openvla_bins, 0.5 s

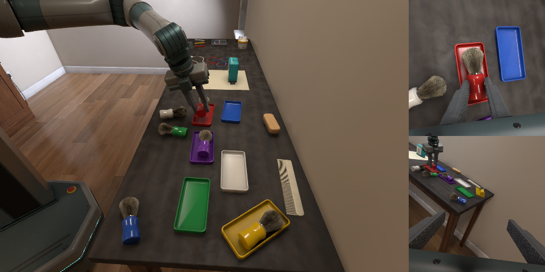R -454 192 156, 88 0 47, 44 39 -81, 128. L -11 -98 720, 30 59 75, 95 -12 -29, 31. Camera 439, -1 -76 -65

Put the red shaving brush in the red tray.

128 128 128 128 128 128 255 130 134 133 128 128 128 0
